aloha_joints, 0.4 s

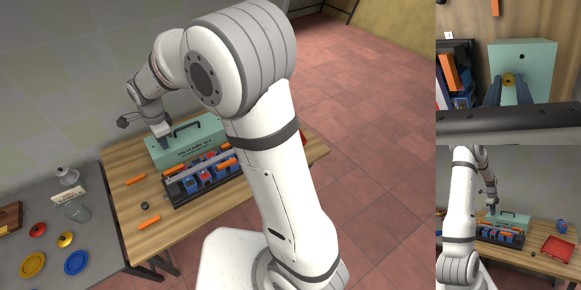R joints -51 28 102 0 50 -81, 396 407 862, 0 0 -100, 75 66 0, 21. Torso joints 387. Base. Head 8 53. Camera -2 161 1410, 60 9 -79, 14 -99 0
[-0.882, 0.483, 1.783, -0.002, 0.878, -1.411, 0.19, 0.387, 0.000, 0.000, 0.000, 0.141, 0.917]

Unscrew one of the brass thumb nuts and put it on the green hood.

[-0.884, 0.496, 1.792, -0.009, 0.851, -1.386, 0.33, 0.386, 0.000, 0.000, 0.000, 0.139, 0.916]
